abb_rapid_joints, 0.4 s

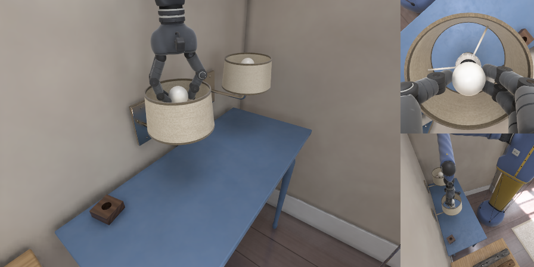R joints 98 40 -105 101 -79 3 123, 772 -236 1094, 0 0 -100, 89 46 0, 45, tips 0 -34 176, 15 33 178, -15 34 178. Torso joints 883. Base. Camera 566 289 1323, 23 -81 -54, -97 -25 -3
MoveAbsJ [97.6,40.3,-105.5,101.4,-78.6,3.4,123.1], vmax, fine, tool0;
g_MoveTo 45.1;
Set_thumb [0.0,-34.1,176.0];
Set_index [15.2,33.3,178.0];
Set_middle [-15.2,33.7,177.9];
Set_torso [883.5];
Set_base [0.0,0.0,0.0];

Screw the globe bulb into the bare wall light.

MoveAbsJ [98.7,39.8,-107.9,101.2,-76.7,4.1,158.4], vmax, fine, tool0;
g_MoveTo 30.3;
Set_thumb [0.0,-22.2,172.9];
Set_index [15.2,23.0,175.9];
Set_middle [-15.2,23.6,175.7];
Set_torso [888.0];
